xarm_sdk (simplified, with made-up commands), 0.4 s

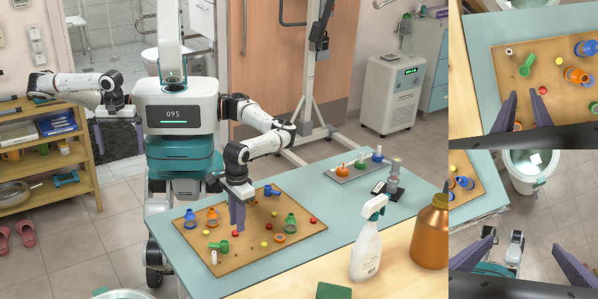R 320 -160 226, 0 0 -100, 1 -100 0, 128. L 566 249 103, -1 0 -100, -83 -55 0, 28. Base. Camera 1713 281 1030, -87 -5 -50, -5 100 -2
right.set_servo_cartesian([320.3, -160.1, 225.6, -179.9, -0.1, 0.6])
right.set_gripper_position(850)
left.set_servo_cartesian([566.3, 248.6, 102.9, 179.8, 0.4, -56.4])
left.set_gripper_position(188)
base.move(0.0, 0.0, 0.0)

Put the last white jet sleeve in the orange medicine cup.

right.set_servo_cartesian([320.7, -160.2, 225.5, -179.9, 0.0, 0.5])
left.set_servo_cartesian([628.0, 188.4, 99.0, 180.0, 0.0, -56.5])
